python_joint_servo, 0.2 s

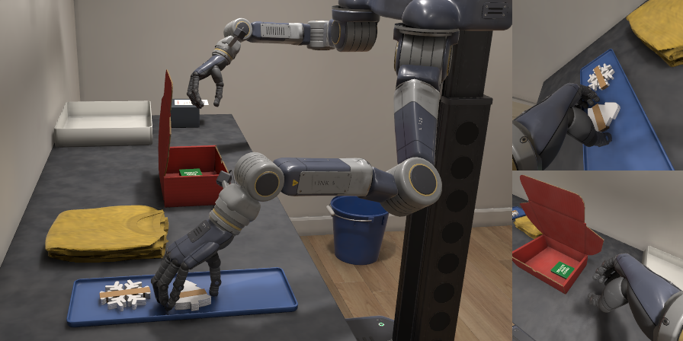R joints 87 81 -88 102 100 -54 11, 462 -293 953, -6 42 -91, 99 13 0, 28, tips 15 25 124, 21 69 126, 4 68 125, -12 69 122, -27 71 109. L joints 60 49 -54 65 40 -60 -4, 585 462 799, 0 0 -100, -99 -16 0, 69, tips 15 -5 124, 22 -89 125, 4 -89 125, -13 -90 122, -27 -89 109. Torso joints 539. Base. Camera 669 1400 1355, -19 -92 -33, -98 19 3
right.servo_j([1.510, 1.414, -1.535, 1.788, 1.745, -0.936, 0.186])
right.gripper.move(0.028)
right.move_thumb(0.015, 0.025, 0.124)
right.move_index(0.021, 0.069, 0.126)
right.move_middle(0.004, 0.068, 0.125)
right.move_ring(-0.012, 0.069, 0.122)
right.move_little(-0.027, 0.071, 0.109)
left.servo_j([1.044, 0.857, -0.942, 1.130, 0.705, -1.044, -0.066])
left.gripper.move(0.069)
left.move_thumb(0.015, -0.005, 0.124)
left.move_index(0.022, -0.089, 0.125)
left.move_middle(0.004, -0.089, 0.125)
left.move_ring(-0.013, -0.090, 0.122)
left.move_little(-0.027, -0.089, 0.109)
torso.move(0.539)
base.move(0.000, 0.000, 0.000)

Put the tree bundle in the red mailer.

right.gripper.move(0.029)
right.move_little(-0.027, 0.070, 0.109)
left.gripper.move(0.060)
left.move_thumb(0.015, -0.010, 0.124)
left.move_index(0.021, -0.084, 0.125)
left.move_middle(0.004, -0.084, 0.125)
left.move_ring(-0.013, -0.085, 0.122)
left.move_little(-0.027, -0.086, 0.109)
